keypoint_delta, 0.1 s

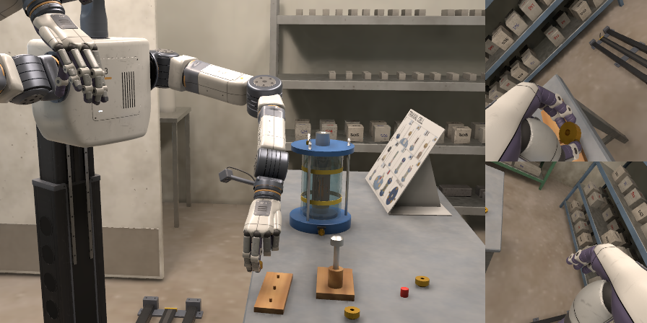R -283 127 1060, 0 100 0, 78 0 -63, 96, tips 15 -12 123, 21 106 124, 4 106 125, -13 107 122, -28 104 102. L 29 514 1234, 0 100 0, 21 0 98, 23, tips 15 -26 124, 24 -63 125, 6 -64 125, -10 -40 59, -21 -40 53. Base. Camera 577, 0 23 97, 100 0 0

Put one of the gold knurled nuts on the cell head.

R500500500t500500500 L510457517490500485509500513t501486496i499507498m500506498r500499498l500499499 B500500500
